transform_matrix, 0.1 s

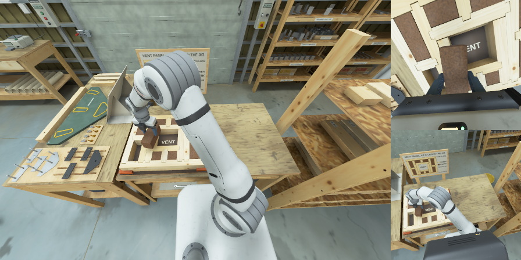R 461 392 175, 0 0 -100, -22 -97 0, 56. Base. Head -2 52. Camera -1 147 779, 62 -2 -79, -4 -100 0
matrix: 0.975 -0.222 -0.001 0.461 -0.222 -0.975 -0.003 0.392 0.000 0.003 -1.000 0.175; gripper: 0.056
base: 0.000 0.000 0.000
head: -0.037 0.907

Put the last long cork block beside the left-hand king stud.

matrix: 0.994 -0.111 -0.001 0.433 -0.111 -0.994 -0.003 0.442 0.000 0.003 -1.000 0.175; gripper: 0.044
head: -0.036 0.905
